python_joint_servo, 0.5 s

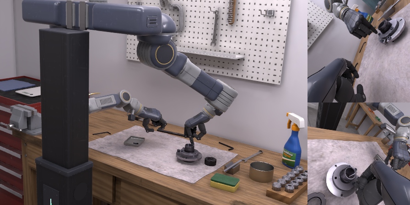R joints 25 59 -81 46 97 -86 -111, 490 -132 69, 0 -1 -100, -59 80 -1, 0, tips 21 44 80, 17 48 125, 6 44 74, -10 40 66, -22 39 60. L joints 56 -4 -63 93 29 -43 -62, 496 70 72, 42 1 -91, -61 74 -27, 8, tips 17 -30 106, 18 -64 108, 7 -43 74, -10 -40 66, -21 -39 60. Torso joints 788. Base. Camera -932 -956 677, 78 57 -26, 60 -80 4
right.servo_j([0.442, 1.026, -1.421, 0.796, 1.688, -1.498, -1.934])
right.gripper.move(0.000)
right.move_thumb(0.021, 0.044, 0.080)
right.move_index(0.017, 0.048, 0.125)
right.move_middle(0.006, 0.044, 0.074)
right.move_ring(-0.010, 0.040, 0.066)
right.move_little(-0.022, 0.039, 0.060)
left.servo_j([0.984, -0.064, -1.101, 1.617, 0.500, -0.743, -1.085])
left.gripper.move(0.008)
left.move_thumb(0.017, -0.030, 0.106)
left.move_index(0.018, -0.064, 0.108)
left.move_middle(0.007, -0.043, 0.074)
left.move_ring(-0.010, -0.040, 0.066)
left.move_little(-0.021, -0.039, 0.060)
torso.move(0.788)
base.move(0.000, 0.000, 0.000)

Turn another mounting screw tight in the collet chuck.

right.servo_j([0.297, 1.081, -1.448, 0.639, 1.709, -1.614, -2.186])
right.move_index(0.017, 0.048, 0.124)
left.servo_j([0.985, -0.064, -1.099, 1.616, 0.503, -0.742, -1.089])
left.gripper.move(0.009)
left.move_index(0.018, -0.063, 0.108)
